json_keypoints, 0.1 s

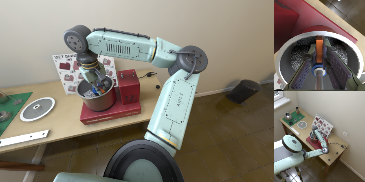R 532 240 999, 0 1 -100, -81 59 0, 11. Base. Head 8 47. Camera 235 11 1347, 68 9 -73, 14 -99 0
{"arm": {"points": [532.1, 238.6, 1119.2, 544.9, 230.7, 999.1, 520.0, 248.9, 999.2]}, "base": [0.0, 0.0, 0.000], "head": [0.139, 0.821]}

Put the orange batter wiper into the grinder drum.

{"arm": {"points": [532.0, 238.6, 1114.2, 540.5, 233.9, 994.1, 524.4, 245.7, 994.2]}, "base": [0.0, 0.2, 0.000], "head": [0.140, 0.820]}
